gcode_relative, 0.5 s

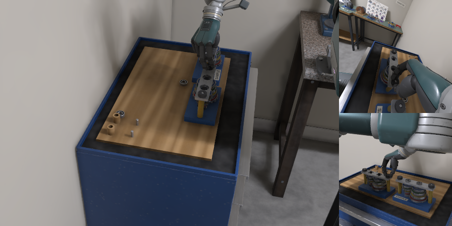R 416 -204 124, -20 15 -97, 32 94 8, 12, tips 4 35 122, 24 55 122, 9 68 126, -10 41 58, -22 41 52. Base. Camera 333 950 831, 14 -77 -62, -98 -21 3

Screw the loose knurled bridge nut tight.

G91 G1 X0.4 Y-0.1 Z0.1 A-0.1 B-0.2 C-1.2 S0.5
M100 (thumb) 0.0 -8.4 6.6
M100 (middle) 1.0 4.1 3.1
M100 (ring) -0.8 2.4 -2.0
